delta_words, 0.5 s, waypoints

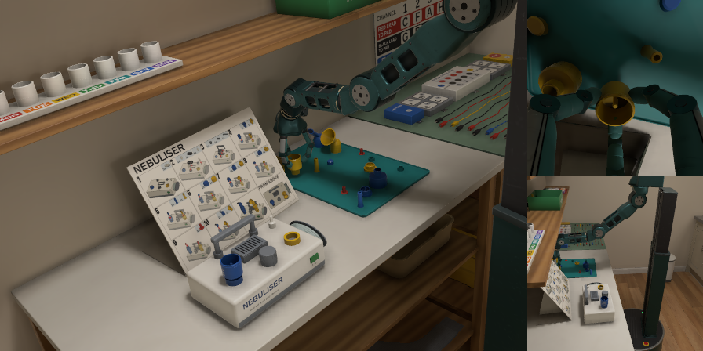R -6 761 1527, 0 100 0, 47 0 -88, 37, tips 0 -27 152, 23 13 151, -23 13 151. Base. Camera 827, -6 47 88, 99 13 0

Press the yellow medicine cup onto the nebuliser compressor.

R left 1 up 61 near 69 tipnear 1 ccw 4 tipright 4 close 15t500528485i467481478m534480477 B500500500
